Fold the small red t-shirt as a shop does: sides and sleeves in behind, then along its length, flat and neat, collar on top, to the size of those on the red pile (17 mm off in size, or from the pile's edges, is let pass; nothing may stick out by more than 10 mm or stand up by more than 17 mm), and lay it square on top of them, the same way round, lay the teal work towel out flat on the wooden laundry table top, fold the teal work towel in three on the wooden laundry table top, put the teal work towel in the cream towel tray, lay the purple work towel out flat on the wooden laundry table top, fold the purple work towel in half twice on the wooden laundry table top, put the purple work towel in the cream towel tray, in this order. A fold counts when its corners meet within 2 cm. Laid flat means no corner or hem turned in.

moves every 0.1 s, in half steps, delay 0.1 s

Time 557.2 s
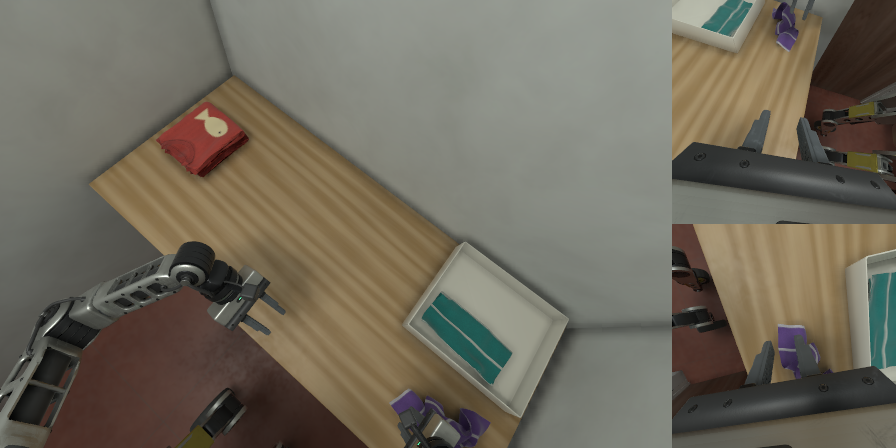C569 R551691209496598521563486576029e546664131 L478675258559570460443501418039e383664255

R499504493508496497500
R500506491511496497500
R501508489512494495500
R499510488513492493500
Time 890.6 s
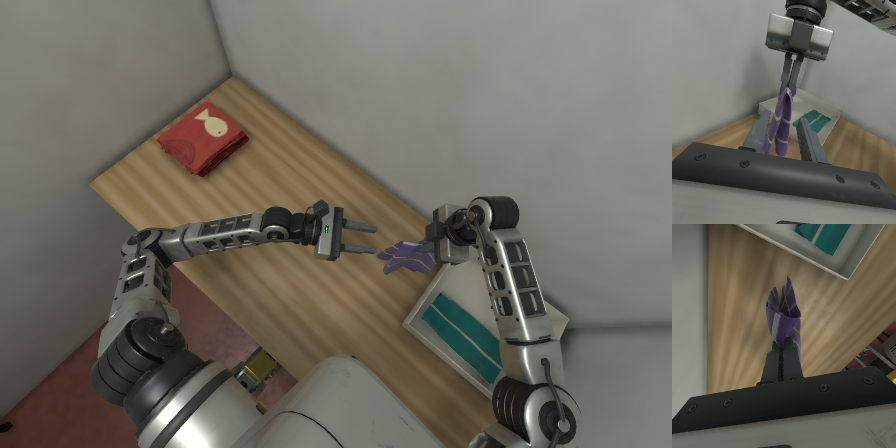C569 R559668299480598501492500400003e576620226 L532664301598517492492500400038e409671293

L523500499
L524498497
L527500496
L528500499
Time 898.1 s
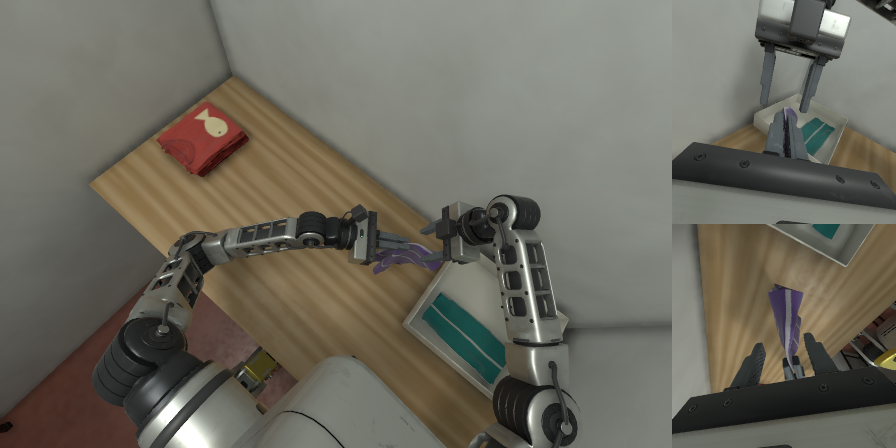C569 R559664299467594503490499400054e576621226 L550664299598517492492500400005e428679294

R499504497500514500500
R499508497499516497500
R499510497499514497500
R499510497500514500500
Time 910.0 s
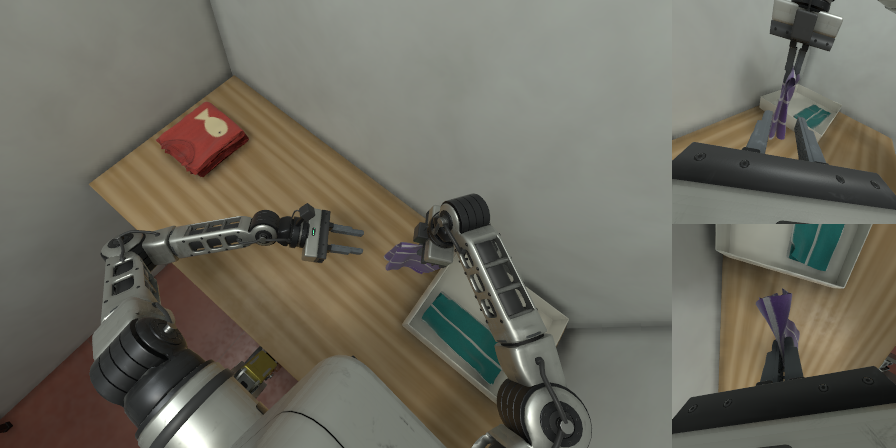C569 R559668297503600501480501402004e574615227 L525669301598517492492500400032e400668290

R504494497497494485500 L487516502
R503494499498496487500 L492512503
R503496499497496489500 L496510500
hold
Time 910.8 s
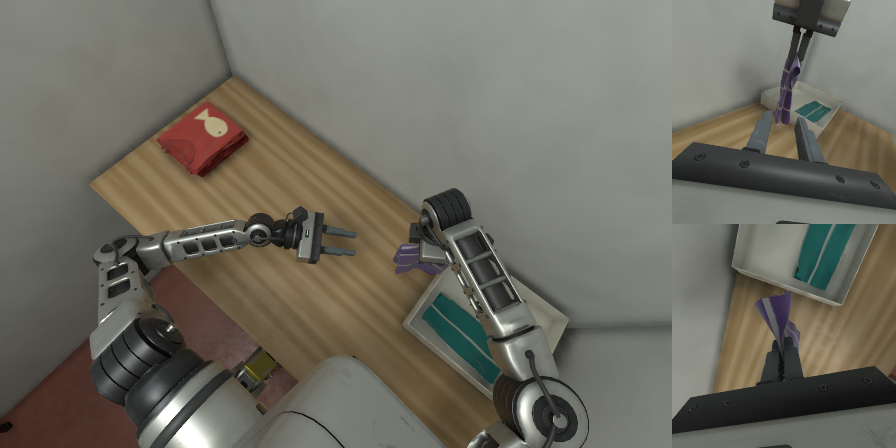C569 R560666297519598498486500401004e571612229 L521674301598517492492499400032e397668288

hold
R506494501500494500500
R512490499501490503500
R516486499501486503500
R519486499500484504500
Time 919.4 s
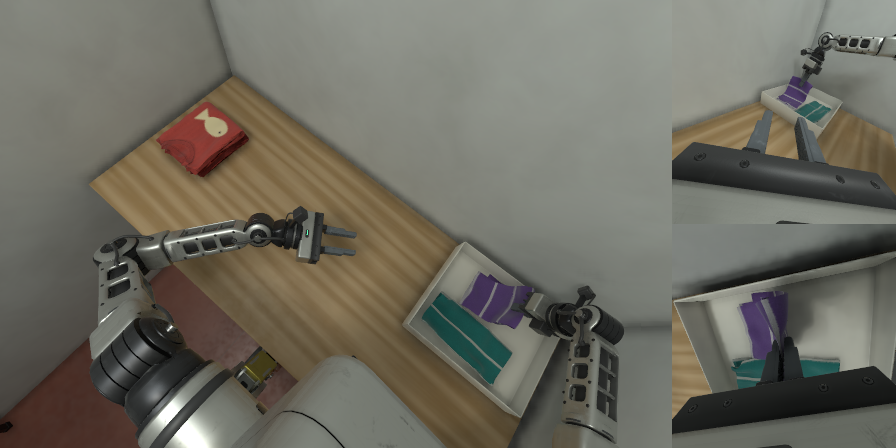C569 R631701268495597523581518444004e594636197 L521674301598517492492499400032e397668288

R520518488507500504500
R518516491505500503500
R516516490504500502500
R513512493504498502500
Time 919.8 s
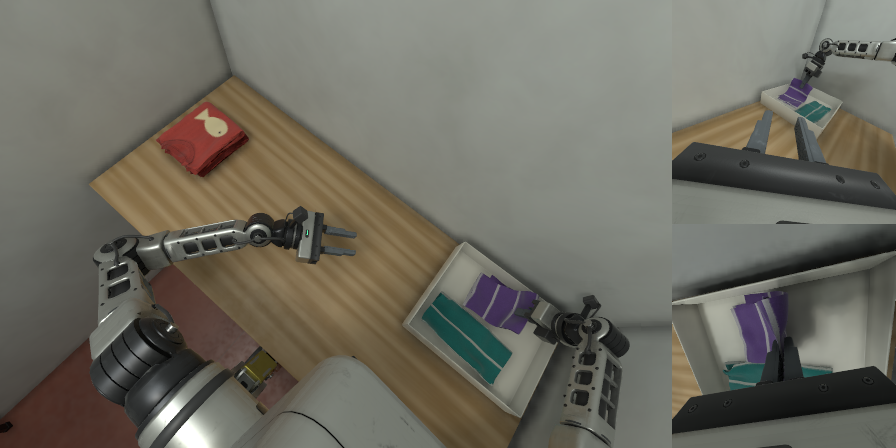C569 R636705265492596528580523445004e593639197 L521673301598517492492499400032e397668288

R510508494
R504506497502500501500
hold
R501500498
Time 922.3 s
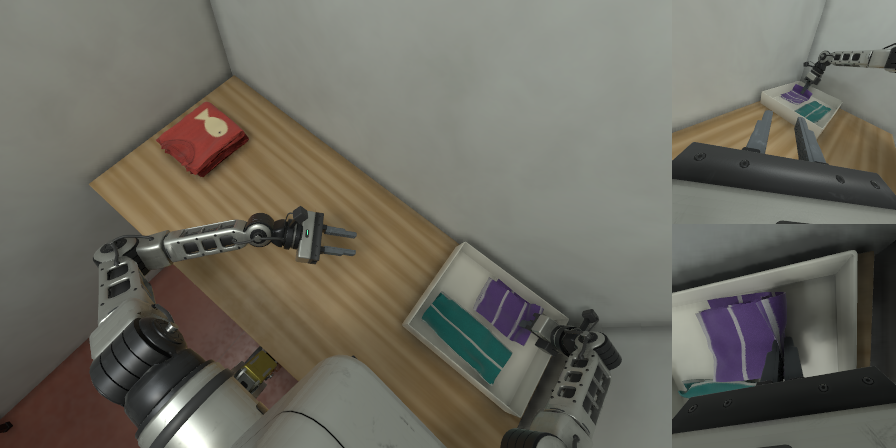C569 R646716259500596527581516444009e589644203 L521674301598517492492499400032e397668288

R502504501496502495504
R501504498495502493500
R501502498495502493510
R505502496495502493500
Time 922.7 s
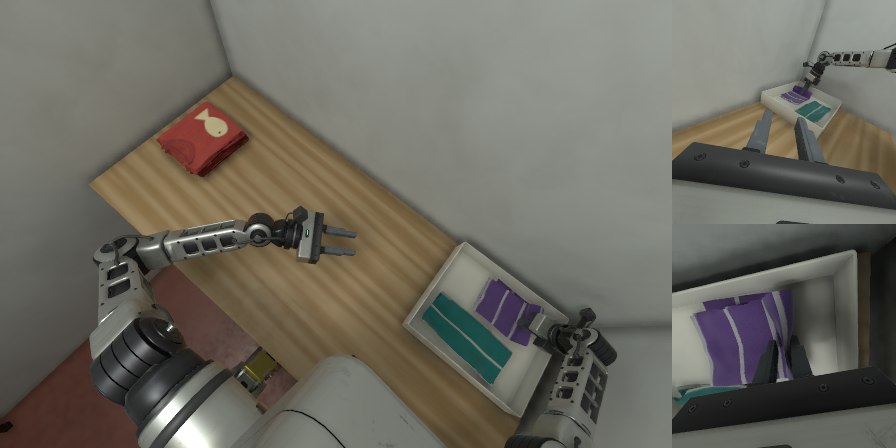C569 R646717258504597523581510442028e590644202 L521674301598517492492499400032e397668288

R506500497495502493508
R505498496495502493500
R505494496495502493500
R505488496496500495500
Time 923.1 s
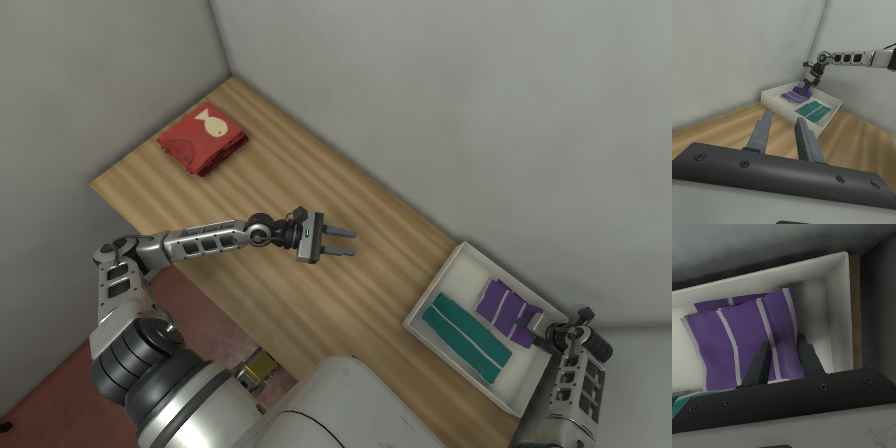C569 R647717258510598519580504441036e591644199 L521673301598517492492499400032e397668288

R504482497497500496500
R501476498
R500468500498500499503
R498462504
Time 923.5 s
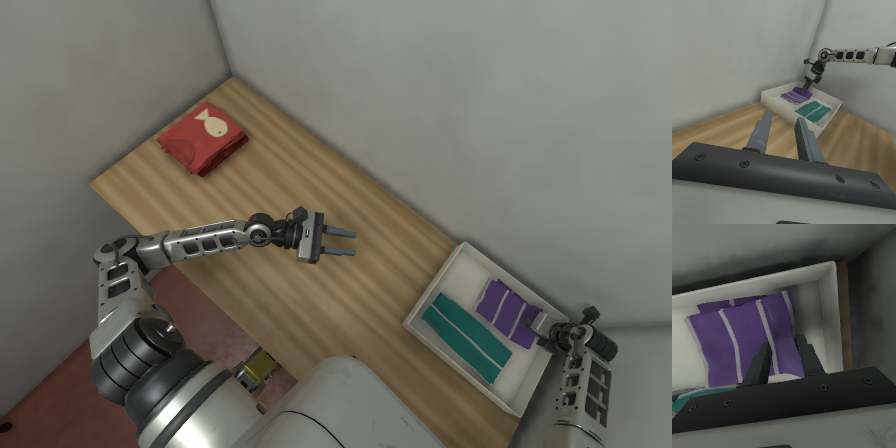C569 R647713257512598518580500440036e593641197 L521673301598517492492499400032e397668288

R495462504500500500495
R490472506
R486484509498502499495
R484486514496502498500
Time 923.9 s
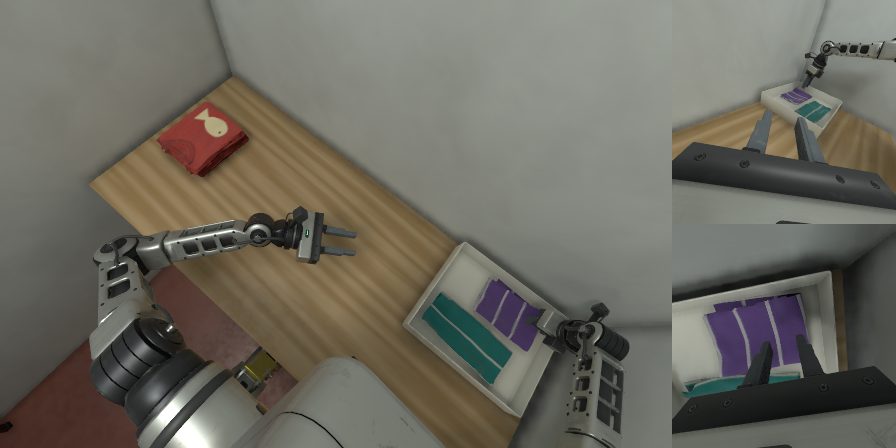C569 R646706258513598517580500440029e594637194 L521673301598517492492500400032e397668288

R476486519496500495494
R474488520496500495500
R473492522496502495493
R469498524494504495500
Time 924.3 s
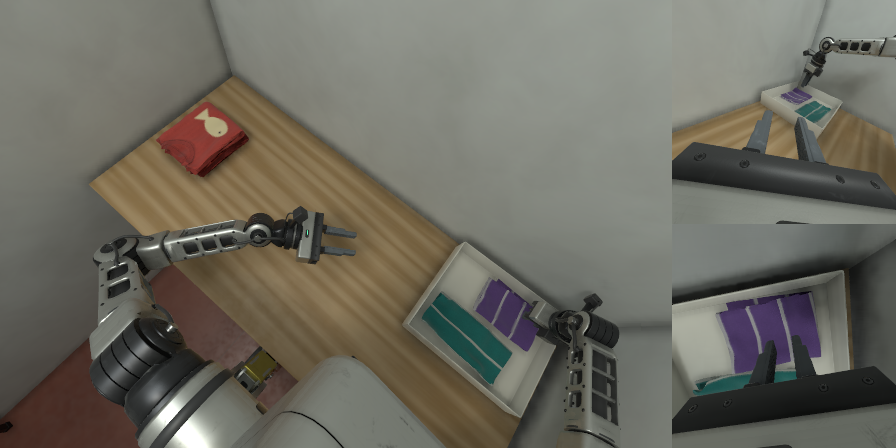C569 R641703262516598514580496440016e595635194 L521673301598517492492499400032e397668288

R465500527494504495494
R466502530494504495500e491490522
R467502528495504493500
R467504528495504493500
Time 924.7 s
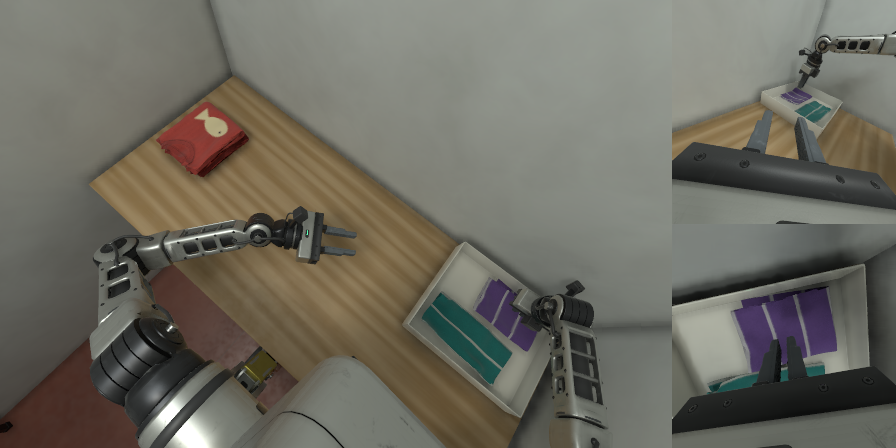C569 R634703268521597509577489438010e593633199 L521674301598517492492499400032e397668288

R468508526495504493497
R471508525495506493500
R473508522496506495497
R477508517497504496500
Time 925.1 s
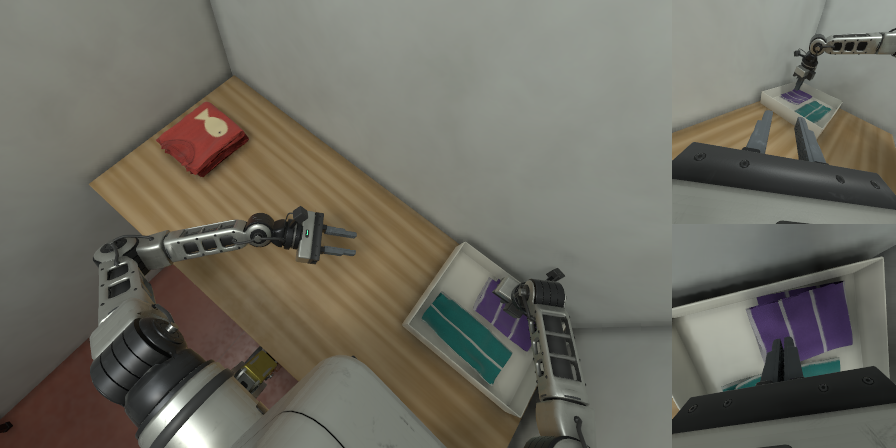C569 R627705274526596504574483435000e591633204 L521673301598517492492499400032e397668288

R482510513497502496500
R489506508497502496500
hold
hold
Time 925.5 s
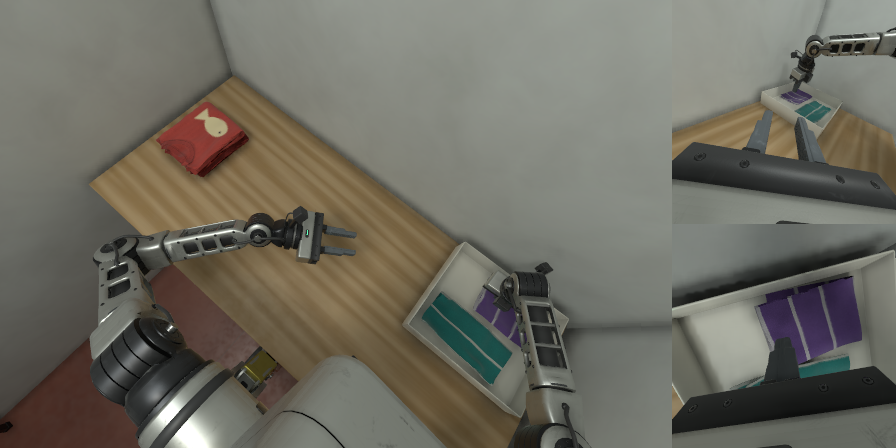C569 R624706276529596502572480434000e589634208 L521674301598517492492499400032e397668288

hold
R499512502
R497526505499500497500
R495538506497500494500
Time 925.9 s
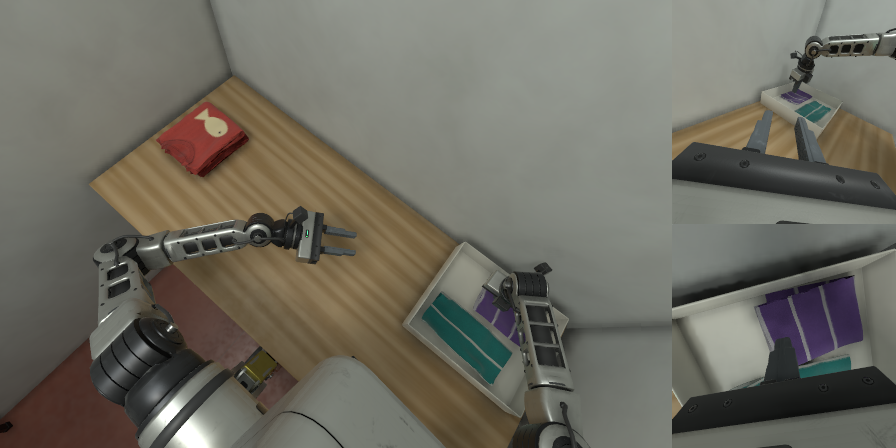C569 R624708276529596502572480434000e589634208 L521673301598517492492500400032e397668288

R495540506497502492500
R495538504497502492500
R496530503
R496516503499500497500
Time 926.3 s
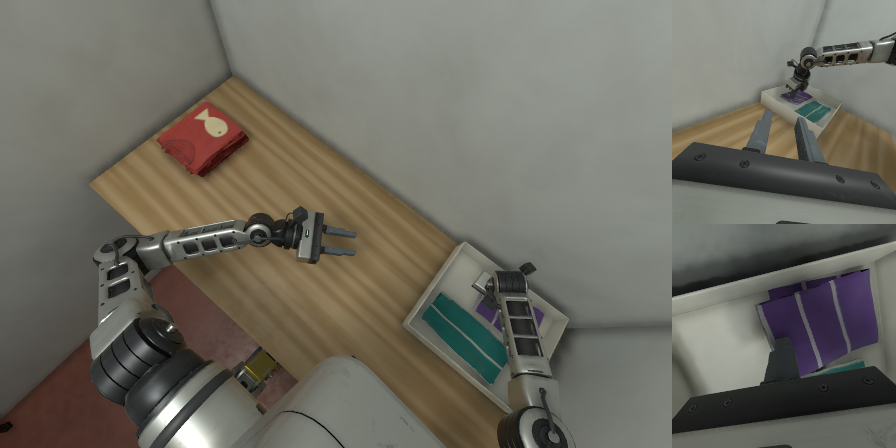C569 R623715277534594500570475434000e586639212 L521674301598517492492499400032e397668288

R499506502
hold
hold
hold
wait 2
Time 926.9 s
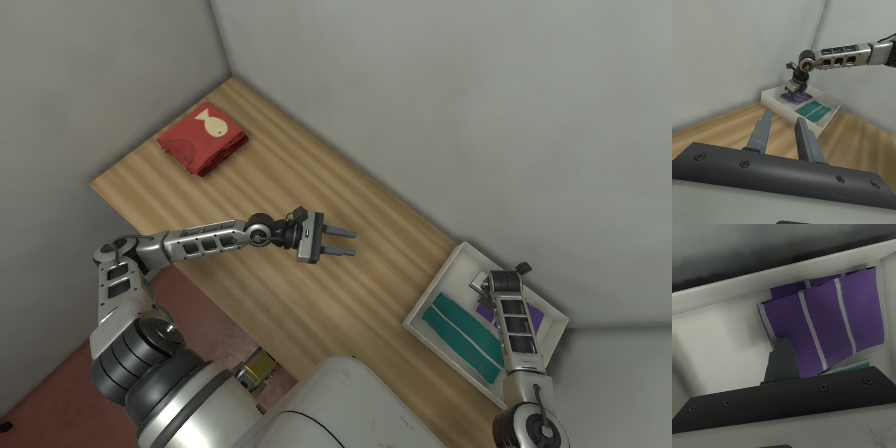C569 R622717278535594499570474434000e585640214 L521673301598517492492499400032e397668288

R500502500
R500504500
R500506500
R500506500
R500506500
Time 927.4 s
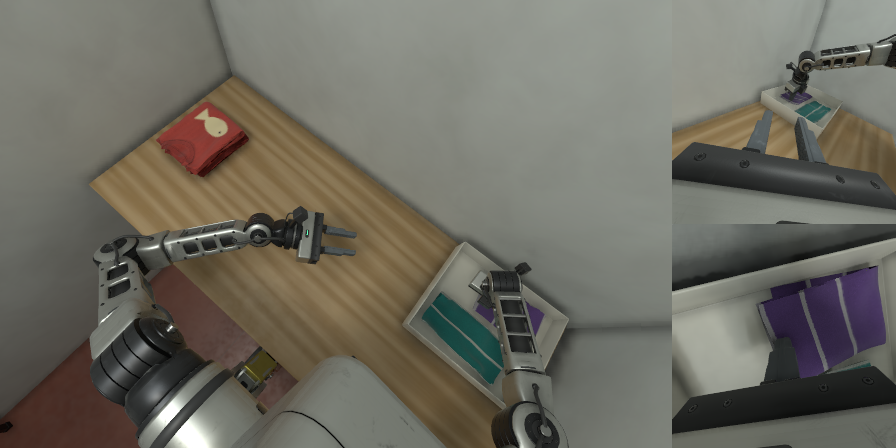C569 R622718278535594499570474434000e584641214 L521673301598517492492499400032e397668288

R500506500
R500506500
R500506500
R500508500
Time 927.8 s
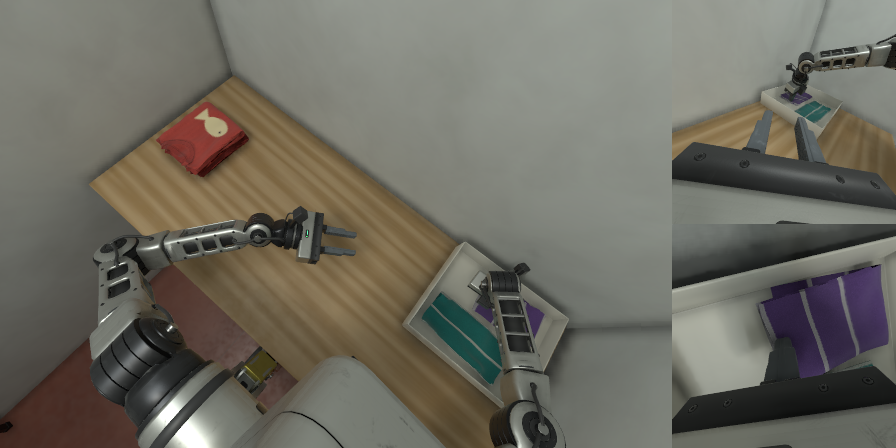C569 R622719278535594499570474434000e584641214 L521673301598517492492499400032e397668288

R500510500
R500500500
hold
hold
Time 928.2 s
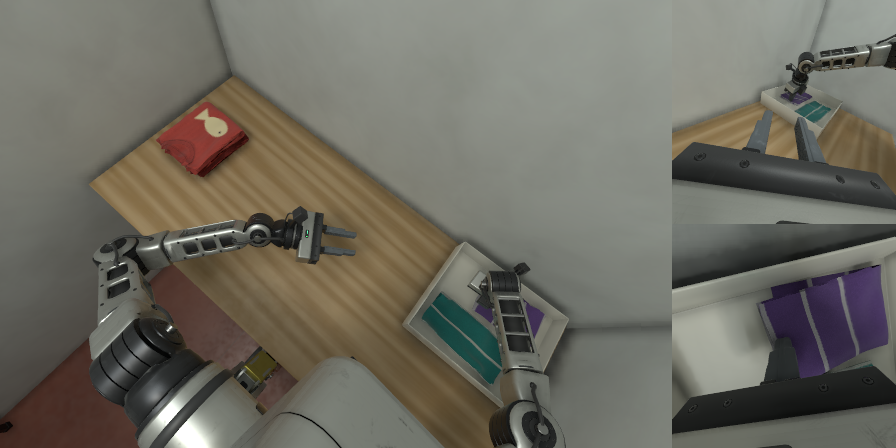C569 R622719278535594499570474434000e584641214 L521673301598517492492500400032e397668288

R500502500
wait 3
R503502499
R505502498
R508502497501500498500
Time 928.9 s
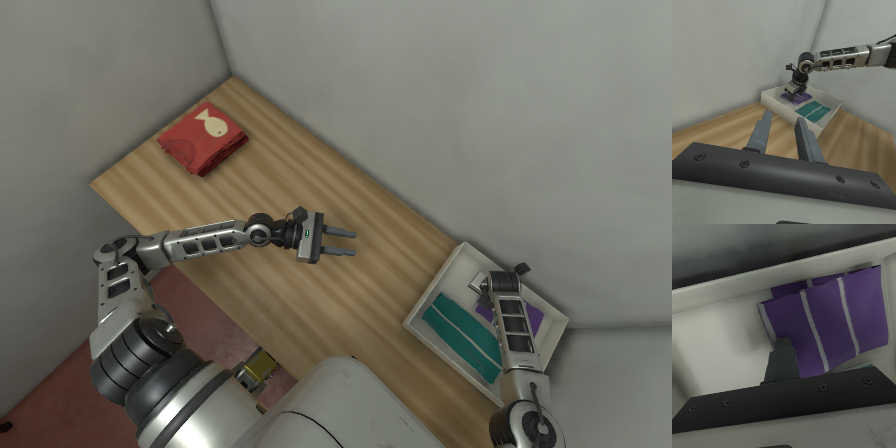C569 R623719278535594499570474434000e584641214 L521673301598517492492499400032e397668288

R510502498
R512502499501500498500
R512504499501500498500
R512502499501500498500
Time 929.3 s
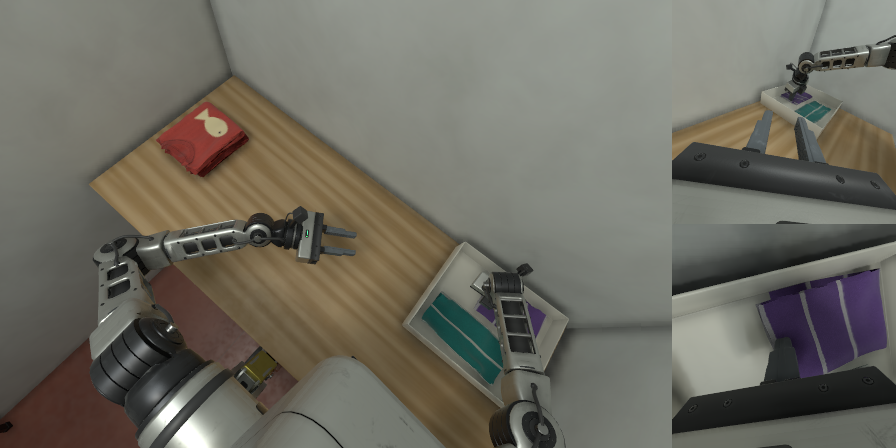C569 R624719278536593500570473434000e584642214 L521673301598517492492499400032e397668288

R512502499501500498500
R510504498
R507504499501500498500
hold
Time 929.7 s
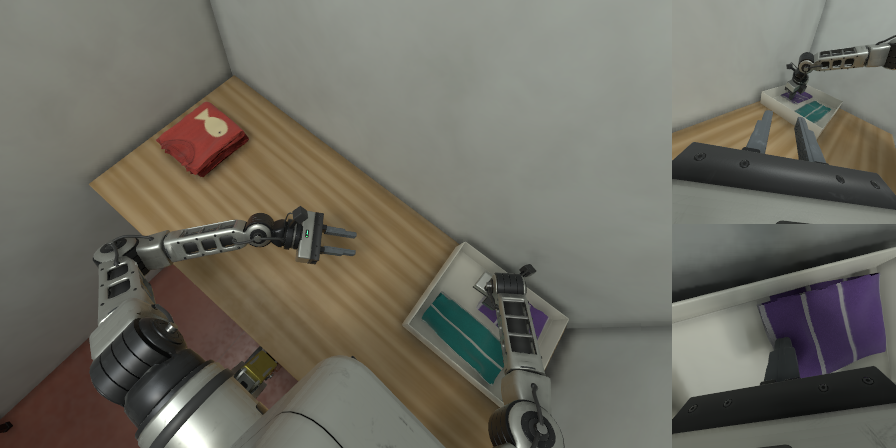C569 R627719278536593501570473433000e584642214 L521673301598517492492499400032e397668288

hold
R504502497499500497500
R506502497496502495500
R509502496495502493500
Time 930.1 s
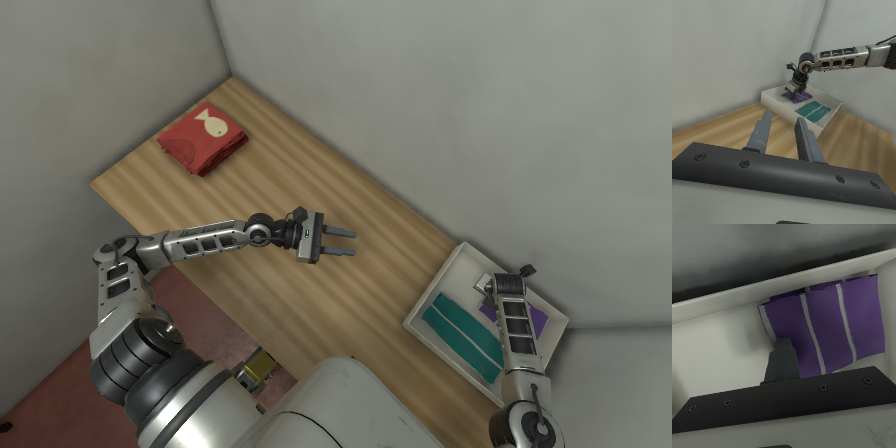C569 R627719277538593501569472433000e584642214 L521673301598517492492500400032e397668288

R507502495493502492500
R508502493493504492500
R508502493493504492500
R507502495493502492500
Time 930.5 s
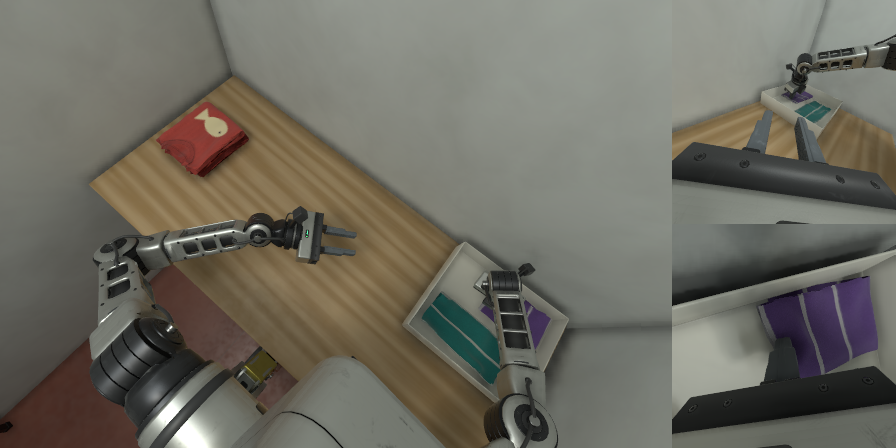C569 R629719277542591496566466433000e582642216 L521673301598517492492499400032e397668288

R505502496495502493500
R504502497
hold
hold
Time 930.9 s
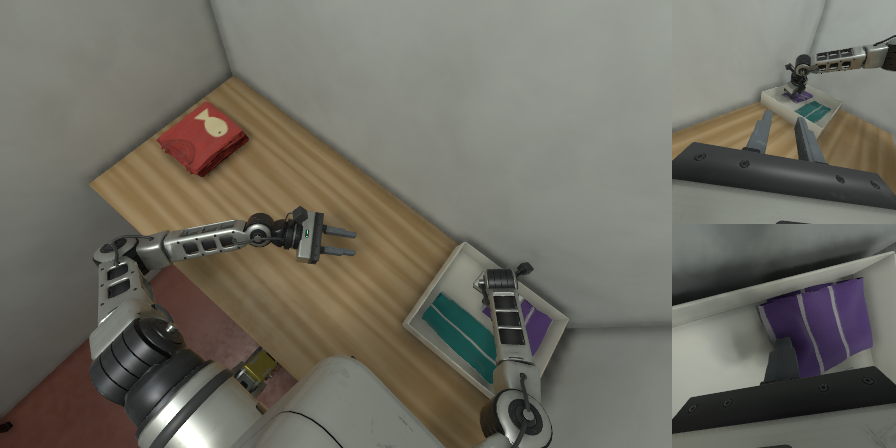C569 R630719276546588493564461434000e581643218 L521673301598517492492499400032e397668288

hold
R504504497
R505504496
R505502494
R508502493
R508504493
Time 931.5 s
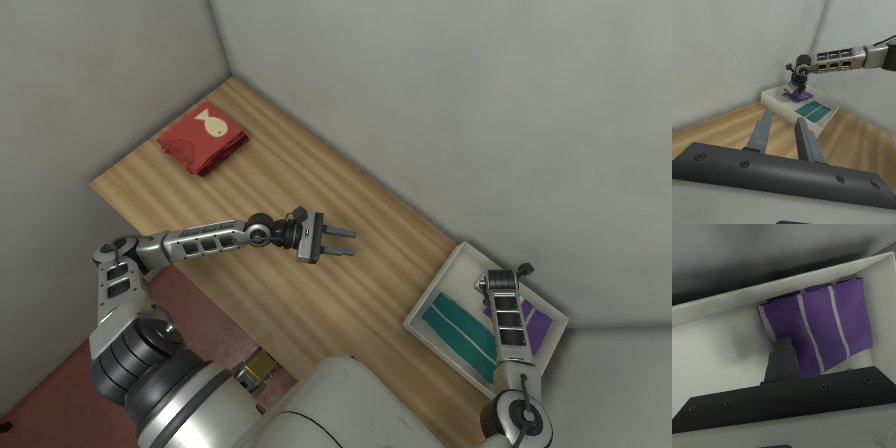C569 R630719275546588493564461434000e581643217 L521673301598517492492500400032e397668288

R508504493
R508502493
R507502495
hold
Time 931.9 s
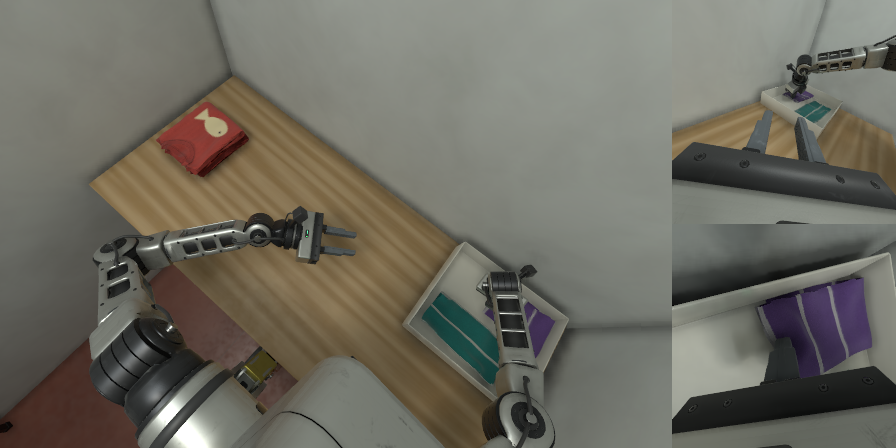C569 R632719274546588492564461434000e582643217 L521673301598517492492499400032e397668288

hold
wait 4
R504504497
R506504497501500498500
R507502495
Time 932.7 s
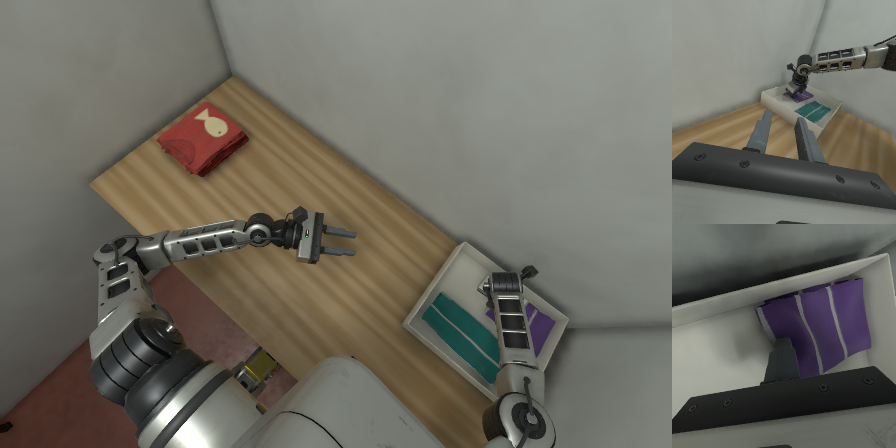C569 R632719274546588493564461433000e582643216 L521673301598517492492499400032e397668288

R507502495
R507504495
R506504497
R506502497501500498500
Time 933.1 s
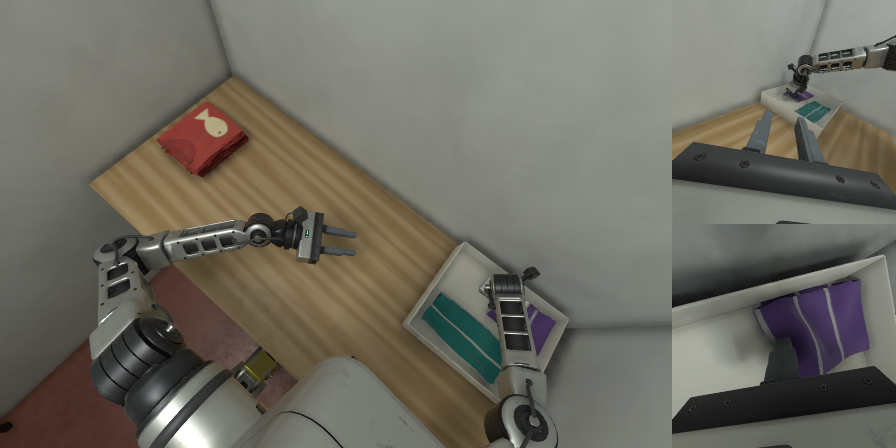C569 R633719273547588493563461433000e582642216 L521673301598517492492499400032e397668288

hold
R501504498500500500500
hold
hold
R500504500505498507500
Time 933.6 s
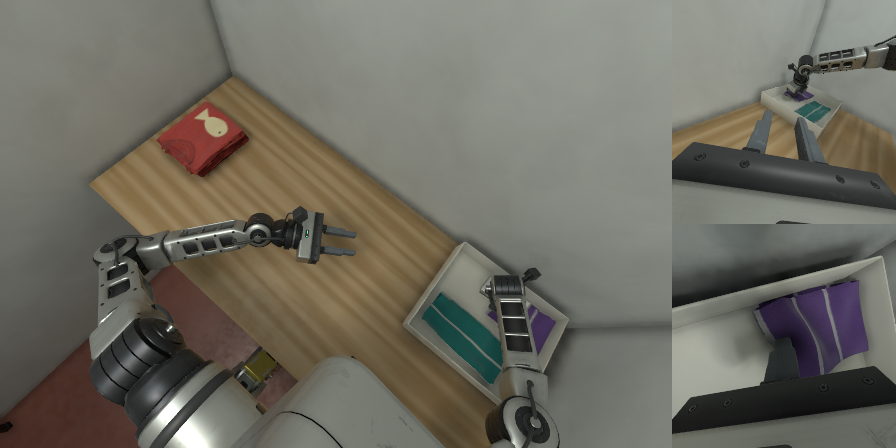C569 R634719273548588493563461433000e583642215 L521673301598517492492499400032e397668288

R500504500511496513500
R501506498515494519500
R501506498517492523500
R501504498519490524500
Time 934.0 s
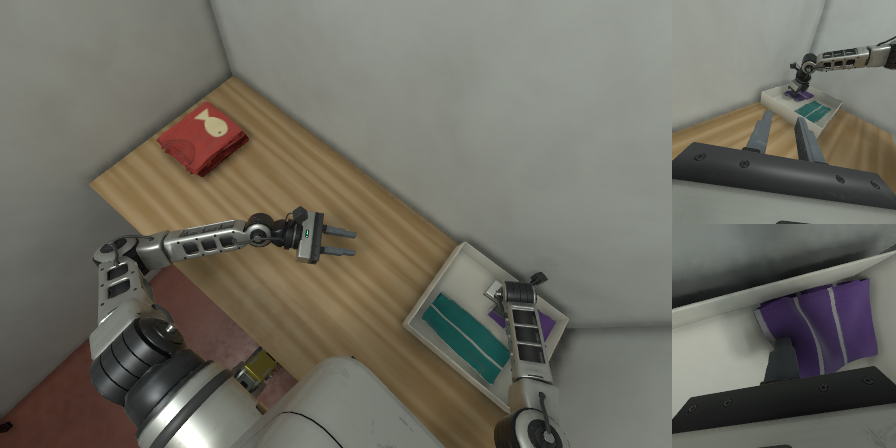C569 R634719273540592501568471433000e586642211 L521673301598517492492500400032e397668288

R501504498520490526500
R500504500520490526500
R500502500519492524500
R501502498517494520500
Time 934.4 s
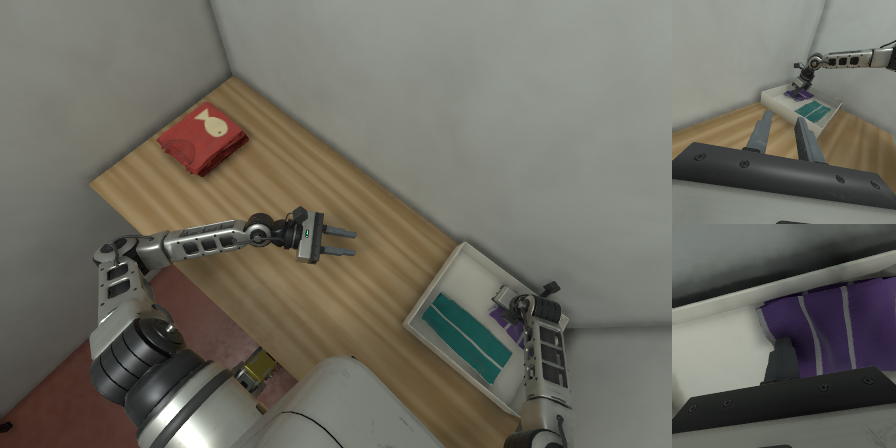C569 R634719273522596517576494435000e589643204 L521673301598517492492499400032e397669288

R500502500513494514500
R497502501507496508500
R495502502
R491502504
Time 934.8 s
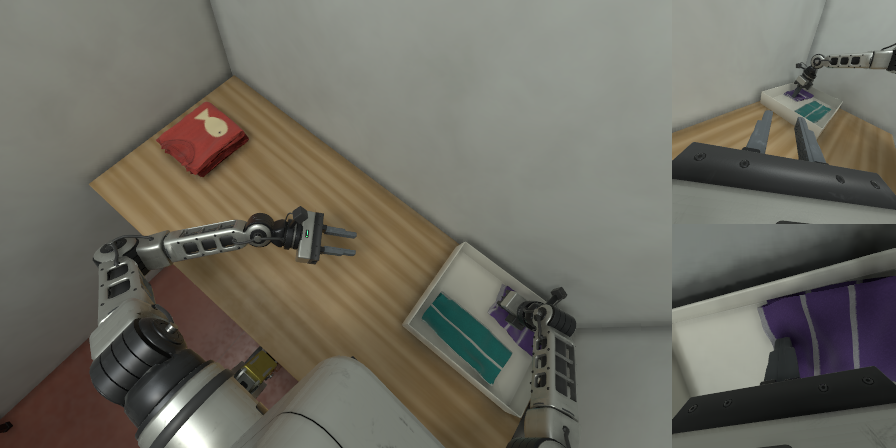C569 R634719273511596526578508438000e590644201 L521673301598517492492499400032e397668288

R490502506
R489502508499500502500
R486502509
R487502507
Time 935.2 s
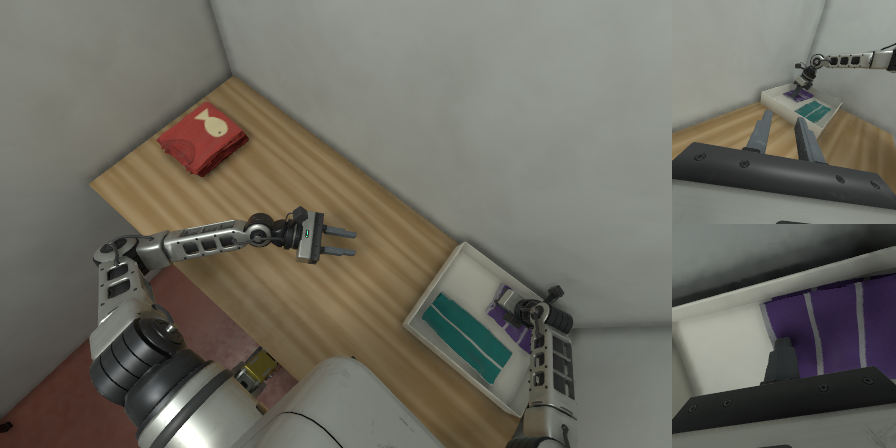C569 R632719274510596526578508438000e590644201 L521673301598517492492499400032e397668288

R488502505
R490502506499500502500
R493502505
hold
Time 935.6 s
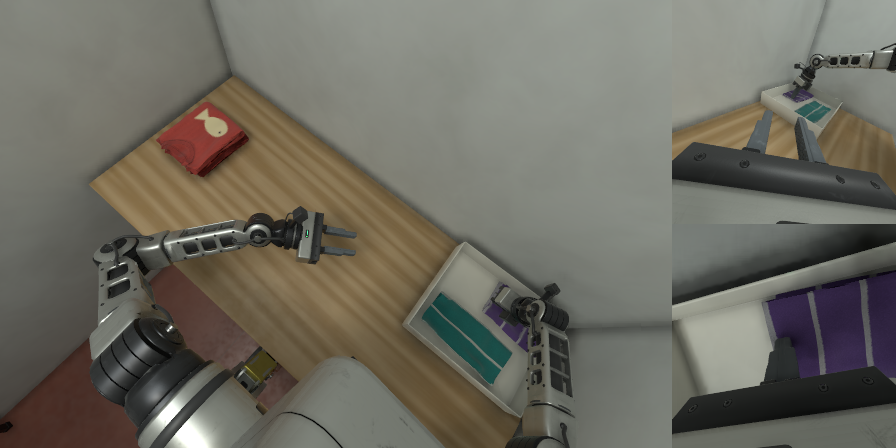C569 R630719275510596526578508438000e590644202 L521673301598517492492500400032e397668288

R497502501
hold
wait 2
R500504500494502490500
R500504500488506480500
